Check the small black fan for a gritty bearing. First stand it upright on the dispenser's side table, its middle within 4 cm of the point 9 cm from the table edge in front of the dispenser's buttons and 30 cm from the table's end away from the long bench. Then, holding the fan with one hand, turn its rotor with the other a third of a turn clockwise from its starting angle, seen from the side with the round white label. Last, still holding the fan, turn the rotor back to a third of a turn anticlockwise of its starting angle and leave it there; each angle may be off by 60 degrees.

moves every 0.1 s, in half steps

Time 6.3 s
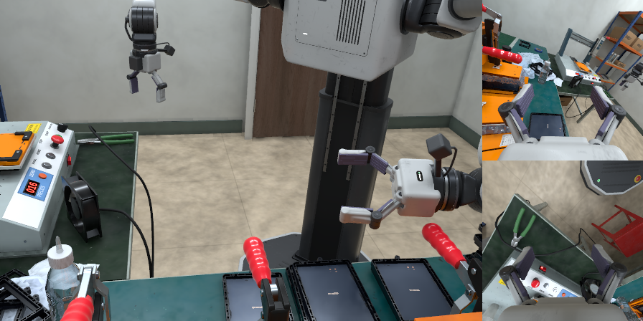C528 R441622568500600500581500442096e440543642 L543587398401507513509465593096e616519432

R502498505 L502498501
R501496503500502500500e494466487
R498496499501506498500e484422462
R493496489500510494500e478382428
R490496477499516491500e479372402
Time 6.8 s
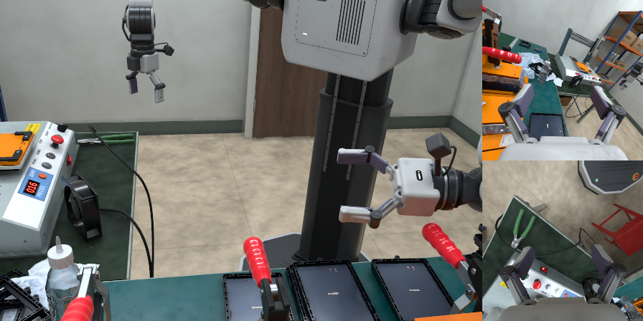C528 R440622566503600501579498438096e438531636 L543587398401507513509465593096e616519432

R486494465499524487500e485382383
R481494454499530485500e490402374
R477494448500536483500e495424374
R475494443498538482500
R473494443498538482500
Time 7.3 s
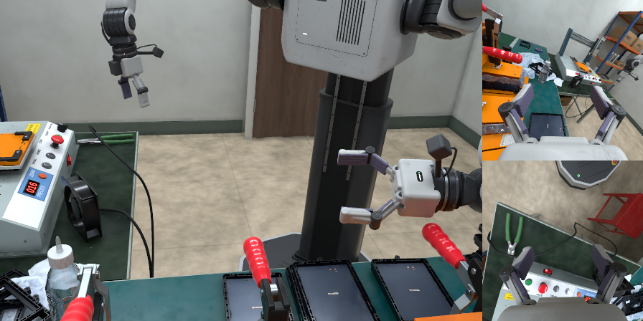C528 R435621554516599499558490419096e436508608 L543587398401507512509465593096e616518432

R473494443498538482500
R473494443498540482500
R475494443496540481500
R475496443497540480500
R473496443497538480500
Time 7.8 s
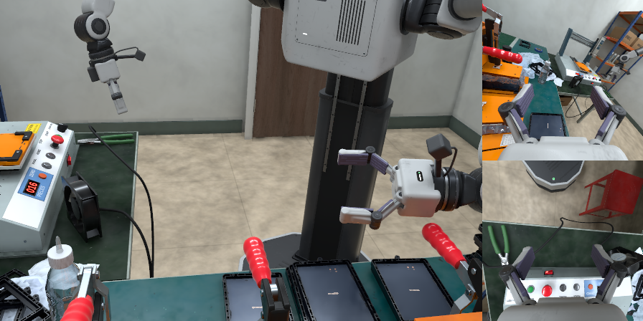C528 R428621540530595491526483405096e436506588 L543587398401507512509465593096e617518432

R473496441499538480500
R473498441498538482500
R475502441498540482500
R475508441496540481500
R475512443496540481500
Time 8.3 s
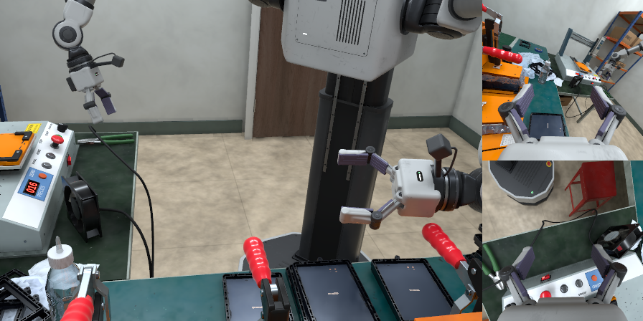C528 R421622525540589480492482402096e436512573 L543587398401507512509465593096e617518432

R473514443497540480500
R473516443499538480500
R473516441498538482500
R473518441498540482500
R473516443496540481500
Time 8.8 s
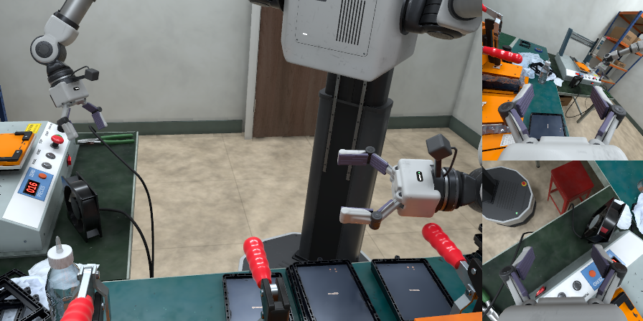C528 R414627510545583467458487410096e436524561 L543587398401507512509465593096e617518433

R473516443496540481500
R473516443496540481500
R472518444499540480500
R472516444498538482500
R476514450498536484500
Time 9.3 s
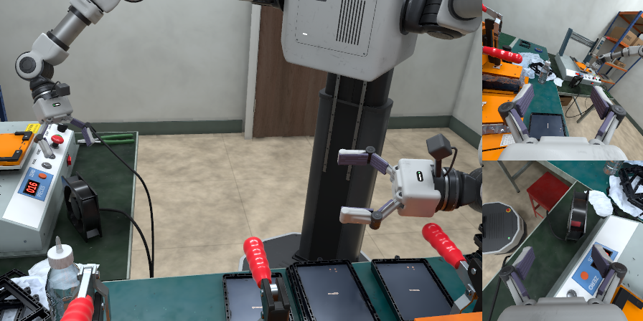C528 R407631496545575452431496428096e437540554 L543587398401507512509465593096e617518433

R481510459499530487500
R485506471497522490500
R490504481498516495500
R495502492
R499498497498504499500
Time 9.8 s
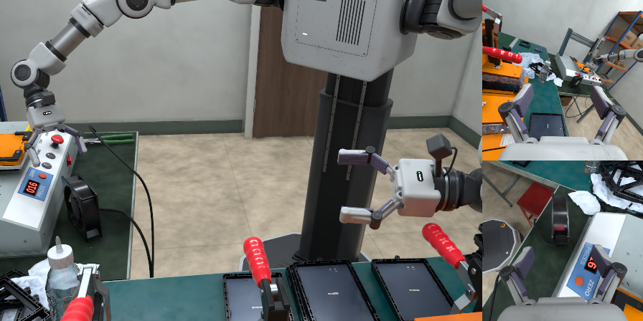C528 R404633490542572446421500439096e438549551 L543587398401507513509465593096e617518433

hold
hold
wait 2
R503496503
R504496506
hold
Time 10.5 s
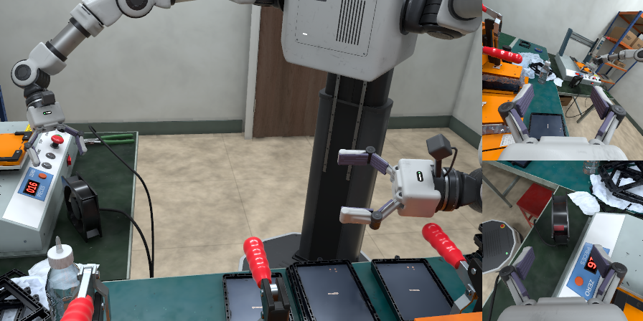C528 R404633490542572445421500439096e438549551 L543587398401507513509465593096e617518433

R505496504
hold
hold
hold
R508504497
R515514489
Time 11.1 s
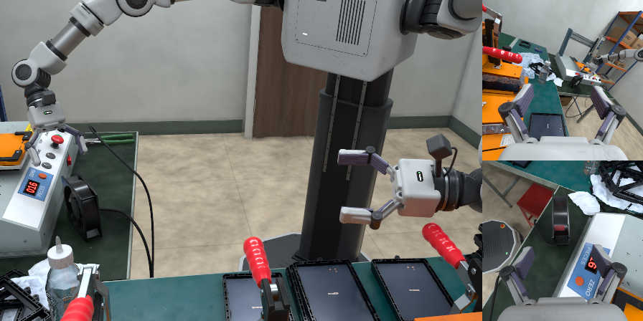C528 R404633490542572445421500439096e438548551 L543587398401507513509465593096e617518432

R527528478
R535540470
R535540470
R530534473
R522524483
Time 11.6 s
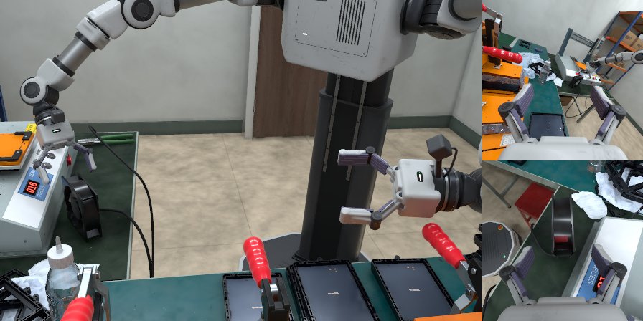C528 R411642483542572445421500439096e442555546 L543587397401507513509465593096e617518433

R514514490
R507504498
hold
hold
R501498503500500500460
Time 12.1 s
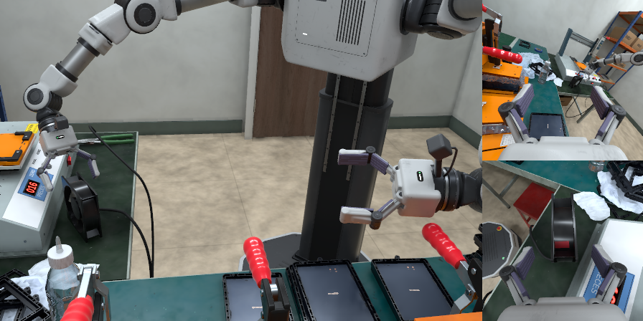C528 R413644482542572445421500439096e443556545 L543587398401507513509465593096e617518433

R501498503500500500460
R503498503500500500460
R503498503500500500460
R503496503500500500460
R503498503500500500461
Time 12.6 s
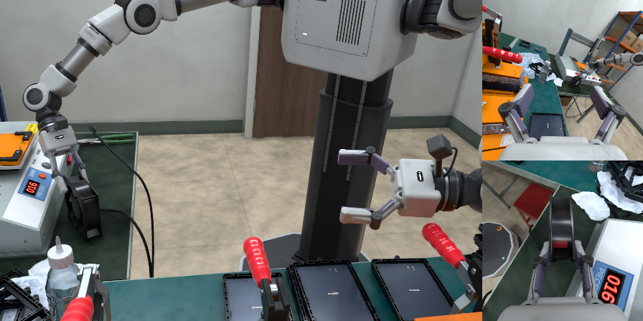C528 R412644482542572445421500439037e443557545 L543587398401507513509465593096e617518432

hold
hold
R503492503
R502484505
R503474514500504500500
R502464529498506499500
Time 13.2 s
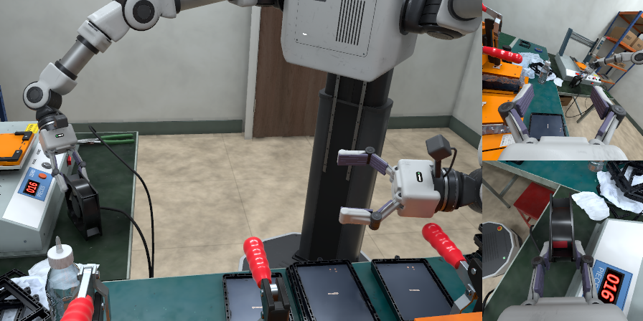C528 R412643482542573445420500440037e442553545 L543587397401507513509465593096e617518433

R502466552498512499500
R499470575498516499500
R500480594500522500500
R502488608501524498500 L500498504
R502494612501524498500
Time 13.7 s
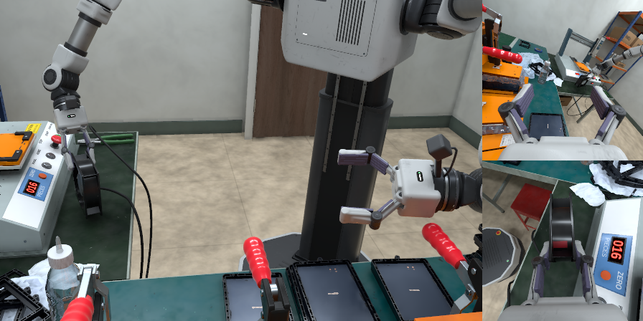C528 R413638500532573439412499453037e435535559 L543587398401507513509465593096e617518433

R502494612499526497500
R502494612499526497500
R503494610499526497500
R503498606498524499500
R502502595498522499500
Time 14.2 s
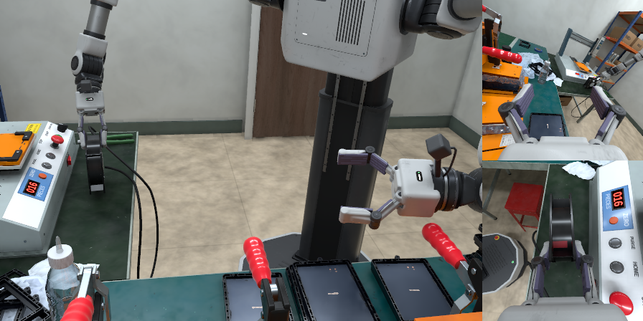C528 R413638526518573434403499474037e429528588 L543587398401507513509465593096e617518432

R503508576498518499500
R503514555499514497500
R502518533
R502520516
R502514505
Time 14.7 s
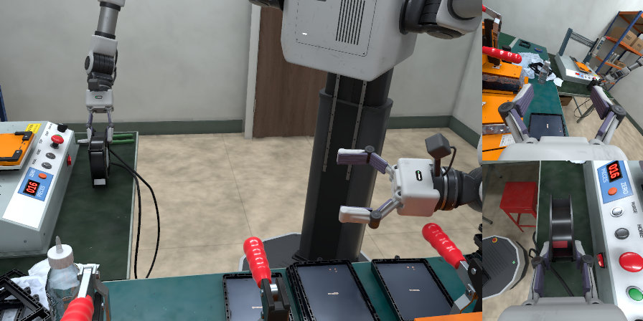C528 R413643538512572432401501483037e429532601 L543587398401507513509465593096e616518432

R502508501
hold
R504502501499502502525
hold
hold
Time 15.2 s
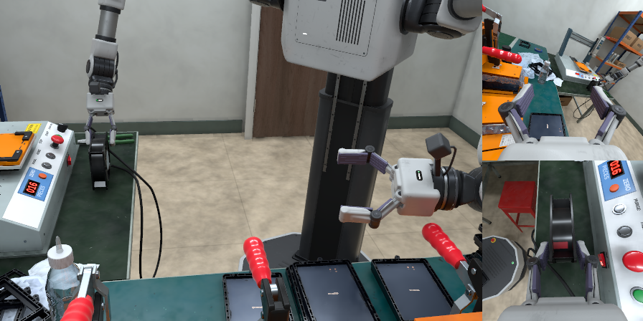C528 R413644538511572431401500484059e428533599 L543587398401507513509465593096e616518432

hold
hold
hold
hold
R502496501500500500460
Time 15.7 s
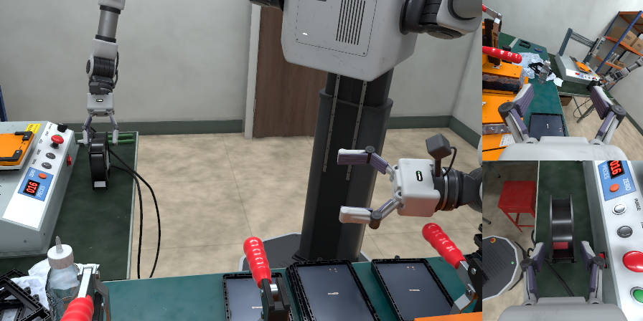C528 R413645538511572432401500484062e428533599 L543587398401507513509465593096e616518432

R502496501500500500460
R502498501500500500460
R502498501500500500460
hold
hold
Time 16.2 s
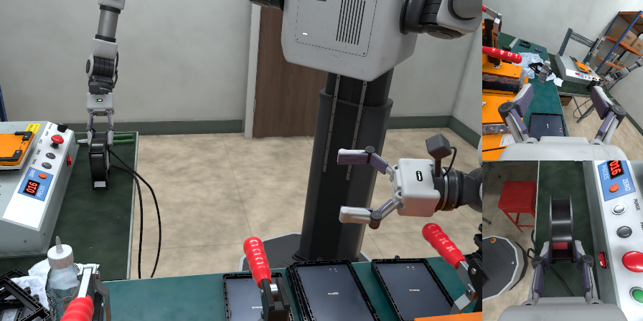C528 R413644538511572432401500484037e428533599 L543587398401507513509465593096e616518432

R502494501
R502484501
R504468500500498500500
R507450498497496501500
R514442490496492505500
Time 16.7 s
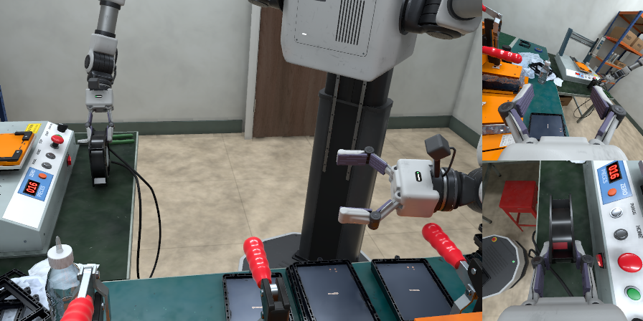C528 R413640538512573432401500483037e429530603 L543587398401507513509465593096e617518432

R522442481494486511500
R535452469490480515500
R544464459488472519500
R551476451488468521500 L501498503498502499500
R552480449489466524500 L497498507496504499500
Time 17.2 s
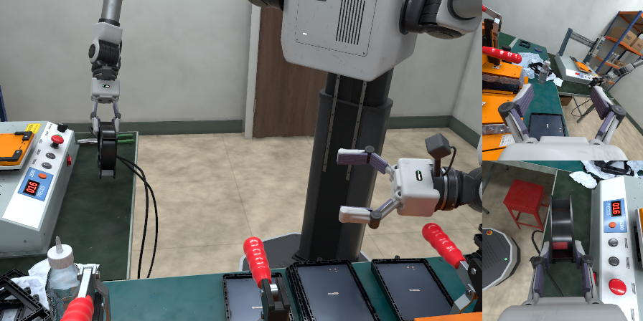C528 R421631530514571431407485466037e430524603 L543587398401508513510465593096e616518432

R554480448488466525500 L487496517491508496460
R553480450488466525500 L478492530485514494460
R553480450487466523500 L467488541479520492460
R553482450487466523500 L460488549476526491460
R553482450489466524500 L455490551475528488462
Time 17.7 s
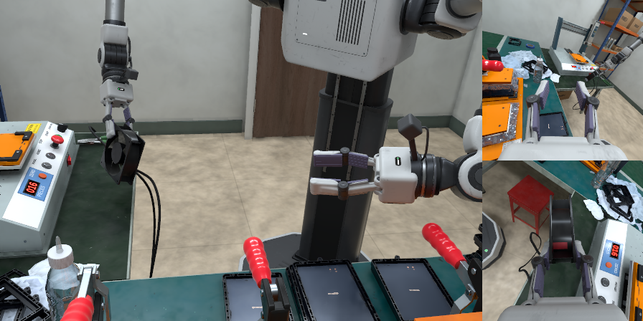C528 R433627517520568429426463444037e432518587 L536585405404515524520477595041e610514434

R553482450488466525500 L454488553475528488500
R553480450488466525500 L454488553473528487500
R555480450487466523500 L456490554475528488500
R553480450487466523500 L456494554474530490500
R553480450487466523500 L456502554474528490500
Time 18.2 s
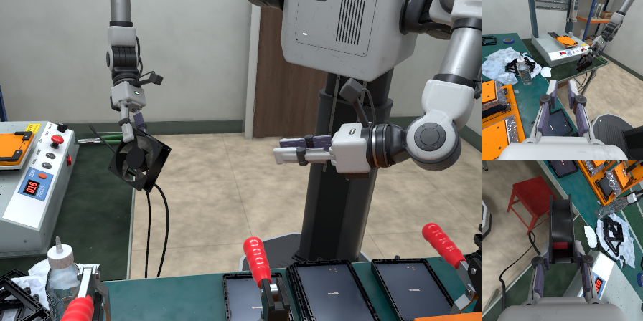C528 R446624504525567430454445430037e437513568 L524584418414532541541495591019e597506440

R553480450488466525500 L455514551472528489500
R553480450488466525500 L457526552473528487500
R554480448486466525500 L457534552473528487500
R552480449487466523500 L457540552475528488500
R552480449487466523500 L455542551475528488500
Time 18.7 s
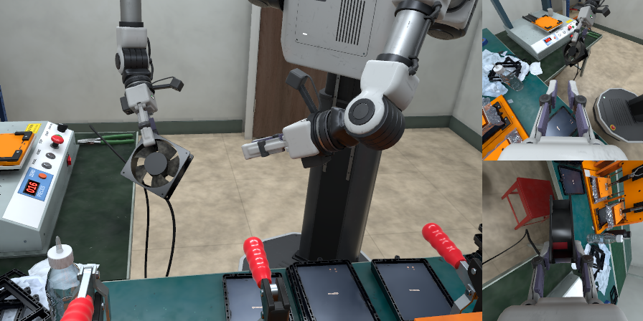C528 R458620491531567433488433427037e448508549 L512590430430550550562509578019e581505448

R552480449487466523500 L455544551472528489500
R553480450486466525500 L457544552474526490500
R553480450488466525500 L457542552474526490500
R553480450488468525500 L458542548478522491500
R554480448487466523500 L461546547483516494500
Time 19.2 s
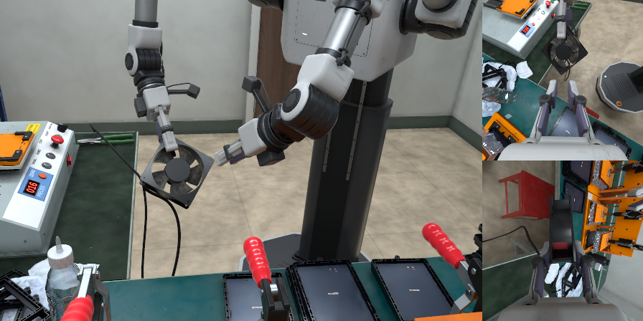C528 R470617478535569437523428434037e463504533 L501602442447567551579518559019e564508458

R551482451488468521500 L465546542491510496500
R545482455488470521500 L471542536
R537484465491476518500 L479532528
R526488476493482512500 L486522520
R516490487493490506500 L493510512
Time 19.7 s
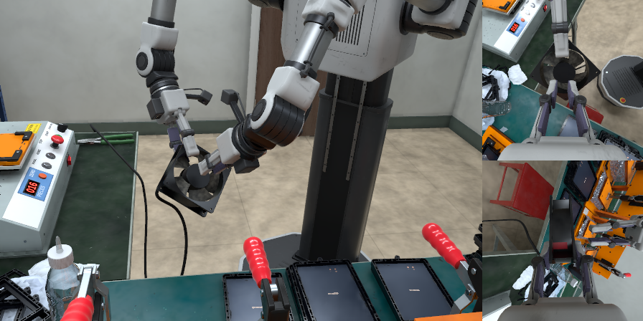C528 R480614468538571440548430447037e477502524 L493611450451570551582518554019e556515463

L498504506
R504494501 L501500503498500499500
hold
hold
hold
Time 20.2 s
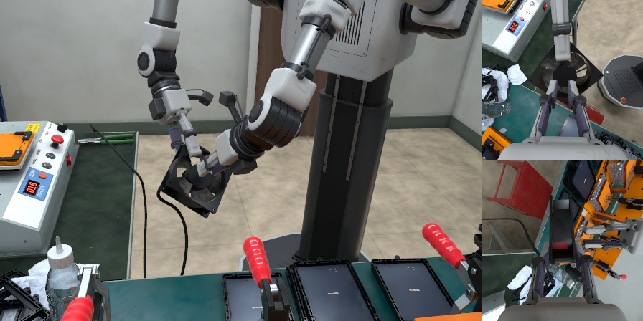C528 R481614467538570440549430449037e478502523 L493612450451571551582518554019e556515463

R502496501
L503496503
L505494504
hold
hold
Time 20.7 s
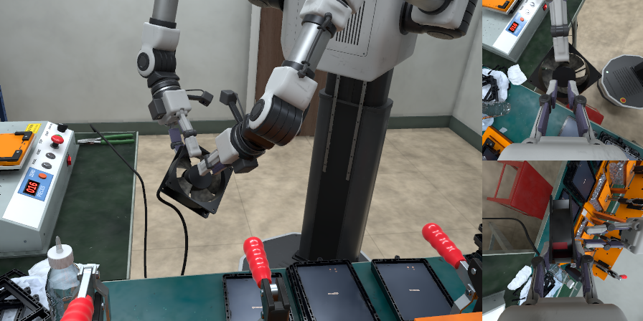C528 R480614467538570440549430449037e478502523 L493612451451571551582518554019e556514464

hold
L500506506
L495514513
L490524520
L484528524
L487526523
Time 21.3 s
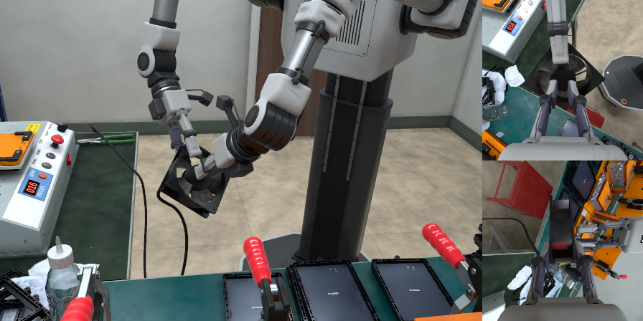C528 R480614467538570440549430449037e478502523 L491616453451571551582518554019e553518465

L491520518
L494510511
L497506507503496499500
L500504506513482488500
L500502504525464473500
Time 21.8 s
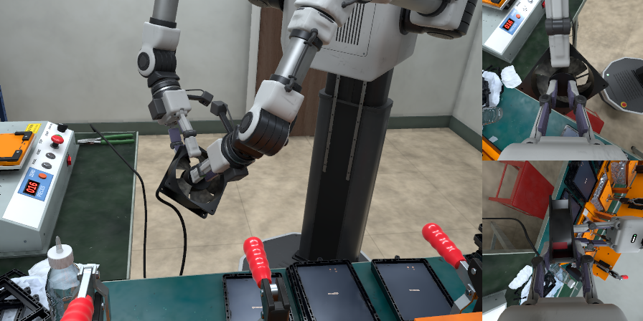C528 R480614468537571440550430448037e478502523 L489619456451571551580514558019e552520466

L500500504539444459500
L500500504549428450500
L500500504556420444500
L500502504556420442500
L500502504556420442500
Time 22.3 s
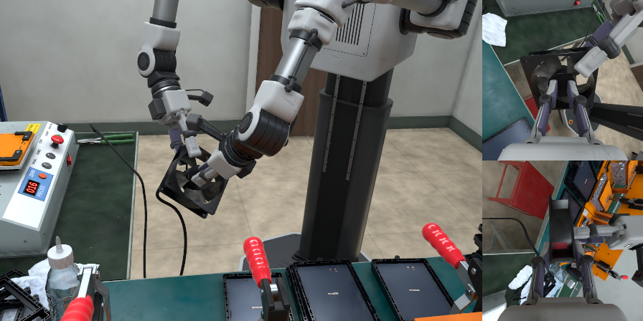C528 R480614468537571440550430448037e478502523 L489619456451570551531460586019e552520466

L502502505554418442500
L502500505554418442500
L502500505554422443500
L500500504549430450500
L503502503539444459500
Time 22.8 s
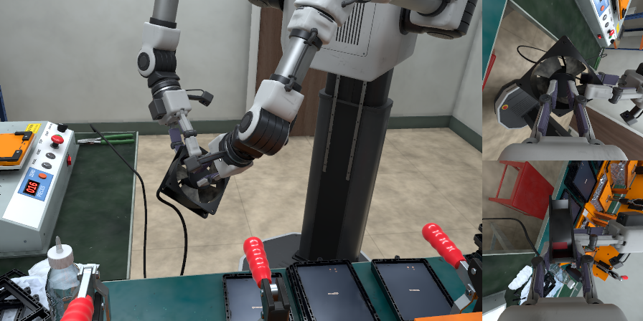C528 R480614468538571440550430449037e478502523 L489619456450571550454429554018e552520466

L503502503524466475500
hold
hold
hold
L502500505487518512500
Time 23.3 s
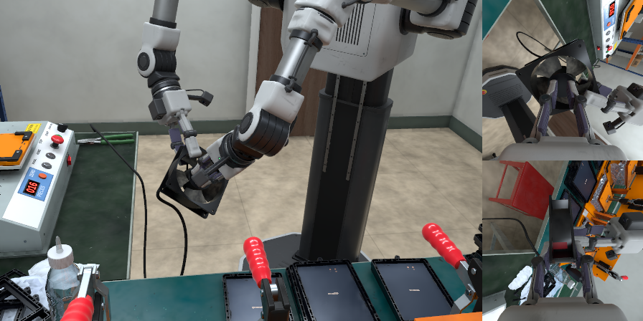C528 R480614468538571441550430449037e478502523 L489619456450570551440430538018e552520466

L502500505473538526500
L502500505458560542500
L502502505448572551500
L502502505444580558500
L502500505440582561500
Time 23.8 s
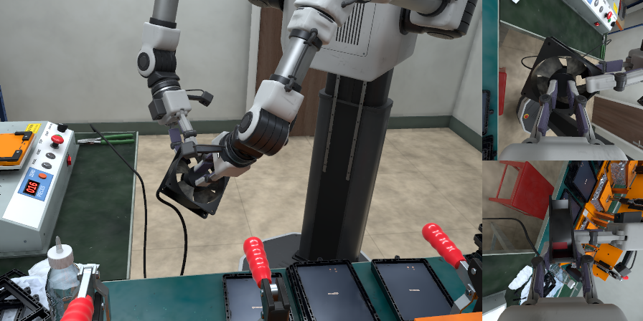C528 R480614468538571441550430448037e478502523 L489619456450571551492438578019e552520466

L503500503440584561500
L501500503441582559500
L500502504442582557500
L500502504442582557500
L502502505444582558500
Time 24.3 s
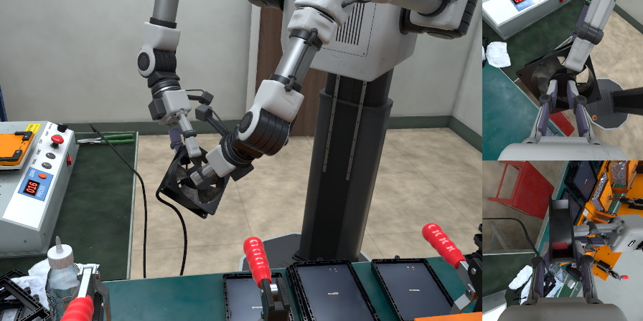C528 R480614468537571440550430448037e478502523 L489619456450571551568495573019e552520466

L502502505443582560500
L503502503441582559500
L501502503441582559500
L500502504442582557500
L500502504441582559500
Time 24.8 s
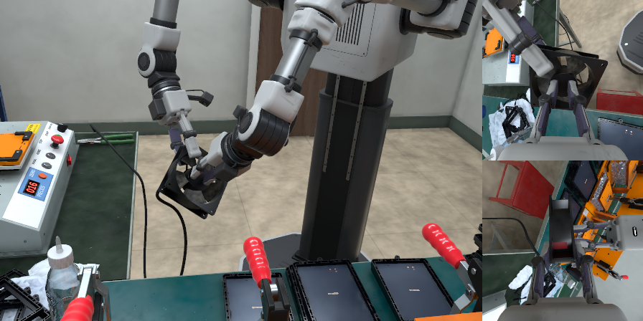C528 R480614468537571440550430448037e478502523 L489619456451570551583556504019e552520466

L502502505441582559500
L503502503441582559500
L503502503441582559500
L501500503441582559500
L500500504441582559500
